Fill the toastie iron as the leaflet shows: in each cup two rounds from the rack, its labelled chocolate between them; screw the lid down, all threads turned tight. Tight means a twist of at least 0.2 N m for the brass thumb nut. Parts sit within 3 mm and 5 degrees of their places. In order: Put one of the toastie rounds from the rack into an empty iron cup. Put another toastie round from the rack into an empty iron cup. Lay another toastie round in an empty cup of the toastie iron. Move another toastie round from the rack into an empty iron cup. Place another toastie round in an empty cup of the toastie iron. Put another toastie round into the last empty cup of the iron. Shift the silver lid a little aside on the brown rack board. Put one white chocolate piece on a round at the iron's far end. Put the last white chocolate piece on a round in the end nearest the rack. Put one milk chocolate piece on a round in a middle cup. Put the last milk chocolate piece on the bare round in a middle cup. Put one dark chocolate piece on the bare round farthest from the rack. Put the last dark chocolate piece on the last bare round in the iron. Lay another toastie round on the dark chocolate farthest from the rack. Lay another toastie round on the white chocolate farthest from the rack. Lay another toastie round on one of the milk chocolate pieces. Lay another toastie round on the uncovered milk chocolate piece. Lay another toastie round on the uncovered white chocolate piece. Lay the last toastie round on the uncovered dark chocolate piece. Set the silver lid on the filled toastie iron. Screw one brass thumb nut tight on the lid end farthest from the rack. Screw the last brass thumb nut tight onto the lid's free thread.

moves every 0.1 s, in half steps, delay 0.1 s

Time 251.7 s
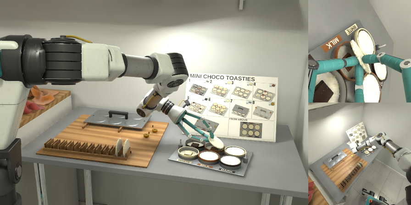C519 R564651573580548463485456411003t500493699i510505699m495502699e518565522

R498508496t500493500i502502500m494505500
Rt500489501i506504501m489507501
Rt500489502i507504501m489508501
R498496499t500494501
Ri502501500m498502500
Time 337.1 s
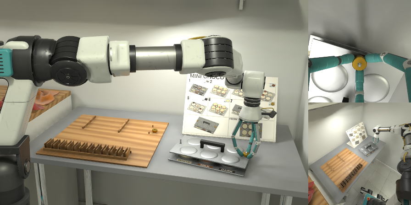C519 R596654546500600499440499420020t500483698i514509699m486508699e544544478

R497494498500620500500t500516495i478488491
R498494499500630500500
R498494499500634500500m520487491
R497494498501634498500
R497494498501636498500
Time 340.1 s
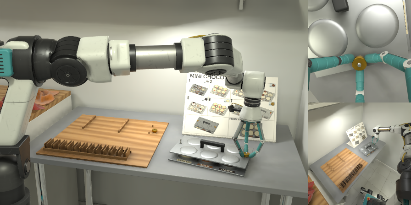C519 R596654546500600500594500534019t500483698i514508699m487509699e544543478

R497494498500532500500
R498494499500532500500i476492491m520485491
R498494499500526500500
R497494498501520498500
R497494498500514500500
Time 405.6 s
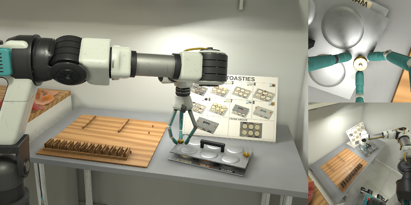C519 R534654574500600499406500533032t500477699i519511699m481511699e543554486

R497498498500364500500
R497496498500364500500
R500496497500364500500
R500496497500364500500
R500498497500364500500
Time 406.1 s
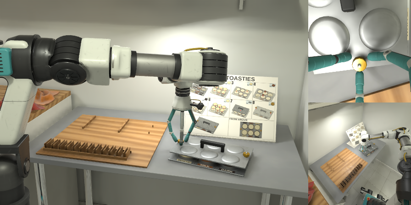C519 R534654574500600500423500437032t500477699i519511699m481511699e543554486

R498498499500364500500t500502500i499499500m502499500
R498496499502364501500t500504500i497498500m504498500
R497496498502372501500
R497496498500410500500t500504500i497498500m504498500
R500496497501452498500t500504500i497498500m499500500
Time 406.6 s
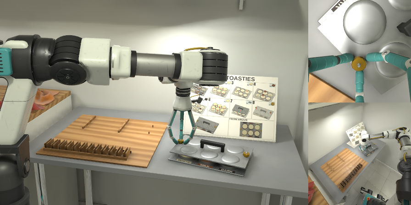C519 R534654574500600500506500400025t500481699i516509699m484510700e543554485

R498498499t500499500i497498500m499500500
Rt500501500i501500501m501499500
R498498496500500500500t500505499i496498499m508496498
R498496496500508500500t500509497i491495496m512493496
R498496496500546500500
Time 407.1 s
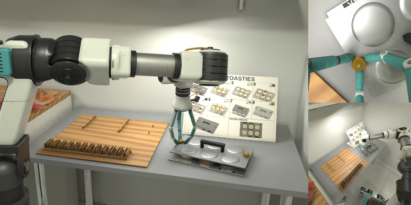C519 R534654574500600501513501401022t500482700i514508699m484509700e543554485

R498496496500588500500t500510497i490494496m512493496
R498496496500620500500t500512497i488494496m514491495
R498496496500632500500t500513496i487494495m515490494
R498496496500636500500t500514496i485493495m516489494
R498496496500636500500t500515495i483491494m518488493
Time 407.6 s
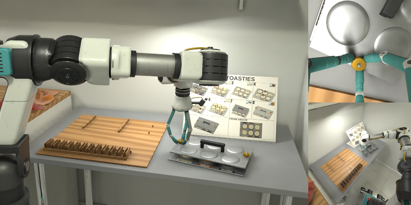C519 R534654574500600500436501423020t500483699i513507698m485509699e543554485

R497496498500636500500t500517494i482490492m521487491
R497496498500636500500t500517494i481489492m523486490
R497496498500636500500
R497496498500636500500t500511497i488493496m516489494
R497496498500634500500
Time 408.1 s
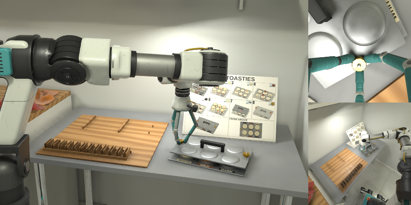C519 R534654574500600500401500514019t500484699i513508699m485509699e543554485

R497496498500634500500t500513496i485491494m518488493
R498496499500636500500t500515495i483489492m520486491
R498496499500632500500t500516494i480488491m522485490
R498496499500614500500
R498496499500592500500e500498503
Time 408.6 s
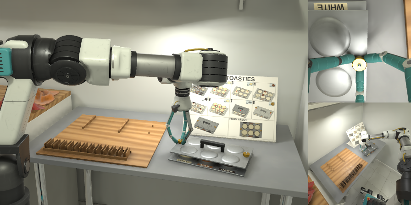C519 R533654574500600500456500590019t500484698i513507699m486509699e543555485

R498494499500578500500t500510497i486493495m515488494
R498494499500572500500
R498496499500570500500
R498496499500568500500
R497496498500558500500
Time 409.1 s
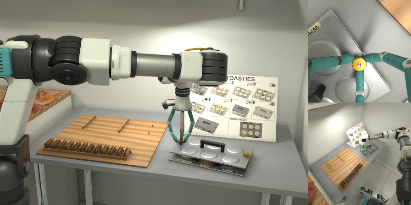C519 R533654574500600499511501599020t500483699i514507699m486509699e543554486

R497496498500546500500
R497496498500536500500t500512496i484493494m515487493
R498496499500534500500t500514496i482492493m517485492
R498496499500534500500t500516495i479492492m519483491
R498494499500534500500t500517494i478492491m520481490
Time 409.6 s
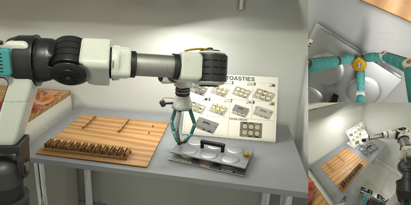C519 R533654574499600499540501592019t500483699i514506699m486510699e543555486

R500494497500532500500i478493491m519481490
R500496497501532498500i478494492m519480490
R500496497501526498500
R498494496500518500500
R500494497500514500500
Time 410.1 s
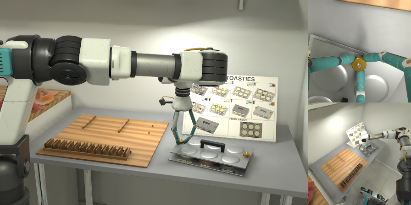C519 R533654574500600500558500582019t500484698i514506699m486510699e543554486

R498496499500512500500t500516495i478495492m518479490
R498496499500512500500
R497496498500512500500
R497494498500512500500i477496492m518478490
R497494498500512500500
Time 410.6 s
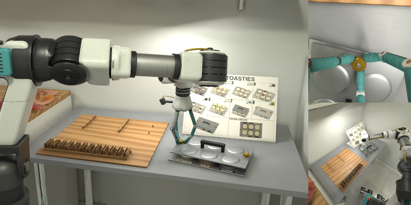C519 R534654574499600500565501576019t500484699i513506698m486510699e543554486

R498496496500510500500
R500496497500512500500
R500496497500512500500i478497492m518477490
R498496499500512500500
R497494498501512498500
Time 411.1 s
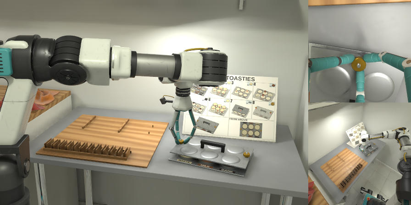C519 R534654574499600499571501570019t500483699i513506698m485510699e543555486

R497494498501512498500i477497492m518476489
R498496499500498500500
hold
hold
Ri479498492
